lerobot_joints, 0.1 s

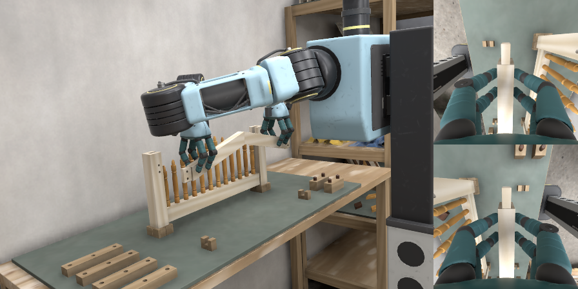R joints 81 50 -81 115 -95 93 64, 427 -166 225, 0 0 -100, -100 -1 0, 18, tips 19 -16 131, 19 18 131, -19 18 131, -19 -16 130. L joints 72 58 -72 117 -97 97 58, 423 214 225, 0 0 -100, 100 0 0, 18, tips 19 17 130, 19 -17 131, -19 -17 131, -19 17 131. Torso joints 749. Base. Camera -409 972 485, 69 -70 -18, -72 -69 -8
{"right_j1.pos": 80.5, "right_j2.pos": 49.9, "right_j3.pos": -81.5, "right_j4.pos": 114.8, "right_j5.pos": -95.0, "right_j6.pos": 93.5, "right_j7.pos": 63.5, "right_grip.pos": 16, "right_thumb_x.pos": 18.6, "right_thumb_y.pos": -16.1, "right_thumb_z.pos": 130.6, "right_index_x.pos": 18.6, "right_index_y.pos": 18.5, "right_index_z.pos": 130.7, "right_middle_x.pos": -18.6, "right_middle_y.pos": 18.2, "right_middle_z.pos": 130.8, "right_ring_x.pos": -18.6, "right_ring_y.pos": -16.4, "right_ring_z.pos": 130.3, "left_j1.pos": 72.1, "left_j2.pos": 58.0, "left_j3.pos": -71.9, "left_j4.pos": 117.2, "left_j5.pos": -97.1, "left_j6.pos": 96.6, "left_j7.pos": 57.5, "left_grip.pos": 16, "left_thumb_x.pos": 18.6, "left_thumb_y.pos": 17.0, "left_thumb_z.pos": 130.4, "left_index_x.pos": 18.6, "left_index_y.pos": -17.5, "left_index_z.pos": 131.2, "left_middle_x.pos": -18.6, "left_middle_y.pos": -17.3, "left_middle_z.pos": 131.2, "left_ring_x.pos": -18.6, "left_ring_y.pos": 17.1, "left_ring_z.pos": 130.8, "t1.pos": 749.4, "forward.pos": 0.0, "left.pos": 0.0, "turn_left.pos": 0.0}

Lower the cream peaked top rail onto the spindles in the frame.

{"right_j1.pos": 85.9, "right_j2.pos": 45.5, "right_j3.pos": -78.0, "right_j4.pos": 105.9, "right_j5.pos": -90.4, "right_j6.pos": 99.4, "right_j7.pos": 59.3, "right_grip.pos": 3, "right_thumb_x.pos": 18.6, "right_thumb_y.pos": -3.8, "right_thumb_z.pos": 126.0, "right_index_x.pos": 18.6, "right_index_y.pos": 0.0, "right_index_z.pos": 123.1, "right_middle_x.pos": -18.6, "right_middle_y.pos": -0.2, "right_middle_z.pos": 123.1, "right_ring_x.pos": -18.6, "right_ring_y.pos": 0.7, "right_ring_z.pos": 122.9, "left_j1.pos": 78.3, "left_j2.pos": 52.6, "left_j3.pos": -68.8, "left_j4.pos": 108.3, "left_j5.pos": -93.2, "left_j6.pos": 103.3, "left_j7.pos": 54.2, "left_grip.pos": 3, "left_thumb_x.pos": 18.6, "left_thumb_y.pos": 4.9, "left_thumb_z.pos": 126.2, "left_index_x.pos": 18.6, "left_index_y.pos": 3.3, "left_index_z.pos": 122.4, "left_middle_x.pos": -18.6, "left_middle_y.pos": 3.6, "left_middle_z.pos": 121.8, "left_ring_x.pos": -18.6, "left_ring_y.pos": -2.1, "left_ring_z.pos": 122.4, "t1.pos": 749.5, "forward.pos": 0.1, "left.pos": -0.1, "turn_left.pos": 0.0}
